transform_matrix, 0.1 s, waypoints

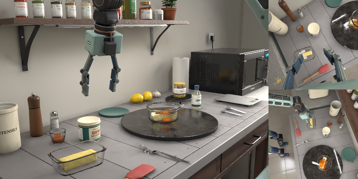R 639 -35 242, 27 -7 -96, -23 -97 0, 86. Camera -41 544 422, 66 -72 -21, -74 -67 -2
matrix: 0.934 -0.233 0.272 0.639 -0.223 -0.972 -0.069 -0.035 0.281 0.004 -0.960 0.242; gripper: 0.086

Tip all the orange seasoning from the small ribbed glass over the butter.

matrix: 0.862 -0.332 0.383 0.697 -0.301 -0.943 -0.139 -0.003 0.408 0.004 -0.913 0.203
